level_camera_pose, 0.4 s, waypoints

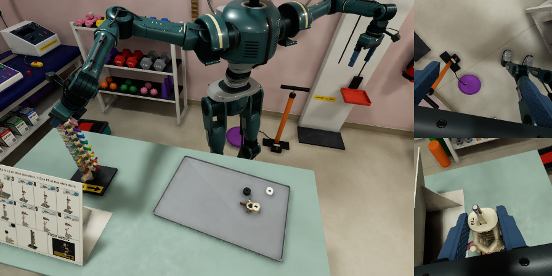R -478 495 577, -70 70 14, 19 0 98, 37. L 731 474 1015, 0 100 -1, -87 0 -49, 110. Base. Camera 840, 2 70 71, 100 -2 0
R381624394430570514519500598037 L683619504500600499413500451110 B500500500

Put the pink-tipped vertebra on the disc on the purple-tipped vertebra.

R381624394430570514519500598051
